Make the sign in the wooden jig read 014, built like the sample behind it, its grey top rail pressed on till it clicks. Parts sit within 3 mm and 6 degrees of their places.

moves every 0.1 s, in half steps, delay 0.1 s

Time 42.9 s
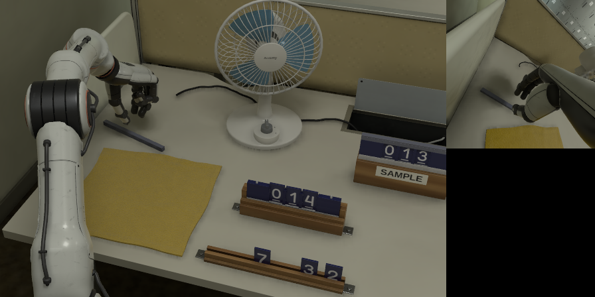C537 R441738610503600502559497581024t521544676i534589677m509589678r486557594l470555584e432649479

R502514496502502500500
hold
R500496498
hold
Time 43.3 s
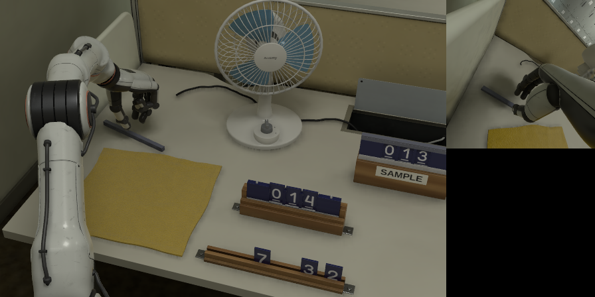C537 R441742610502600503560496580024t521544676i534589677m509589678r486557594l470555584e432650479

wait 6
R500496496
hold
hold
hold
R502508498
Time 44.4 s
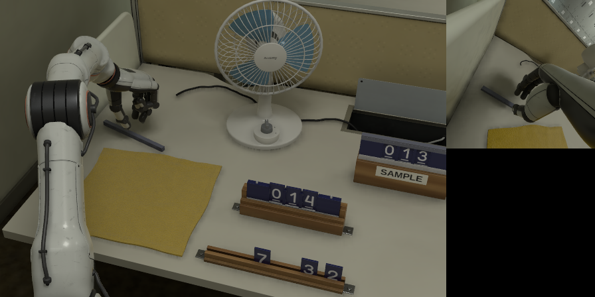C537 R441742610502600503559496580024t521544676i534589677m509589678r486557594l470555584e432650479

R504520500
R504532500
R504536500500500502500
R502534498
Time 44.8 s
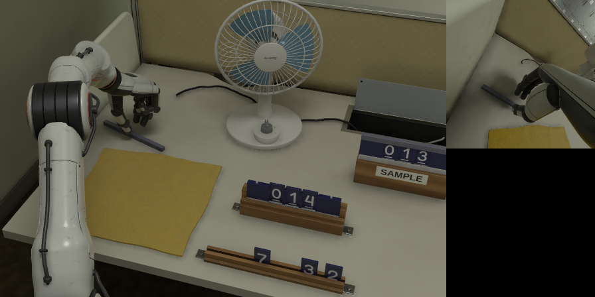C537 R442746610502600503560496580024t521544676i534589677m509589678r486557594l470555584e432651481

R502528498
R500516498
R500508498
hold
